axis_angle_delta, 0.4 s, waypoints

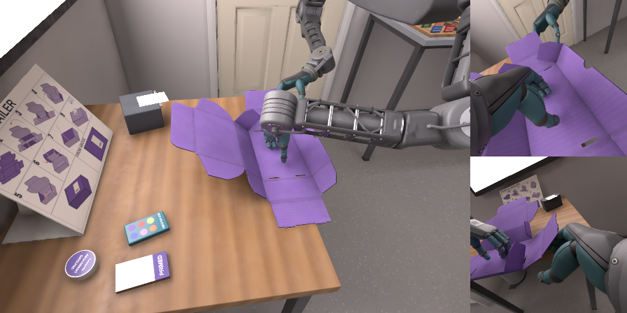R 290 -1 763, 40 70 -59, 88 -48 3, 52, tips 15 13 124, 21 80 125, 4 80 125, -12 81 122. L 410 184 752, -17 12 -98, 25 97 8, 52, tips 15 -13 124, 21 -80 126, 4 -81 125, -12 -81 122. Base. Camera 742 674 1275, -26 -67 -69, -94 34 2

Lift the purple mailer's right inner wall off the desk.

right position: 1.9 4.0 4.9; rotation: -0.62 0.20 0.75 14.5; thumb: 0.0 0.0 0.0; index: 0.0 0.0 0.0; middle: 0.0 0.1 0.0; ring: 0.0 0.1 0.0
left position: -0.3 0.2 -0.8; rotation: 1.00 0.01 0.07 1.5; gripper: 5.4; thumb: 0.0 -0.1 0.0; index: 0.0 0.1 0.0; middle: 0.0 -0.4 0.3
base: 0.0 0.0 0.0
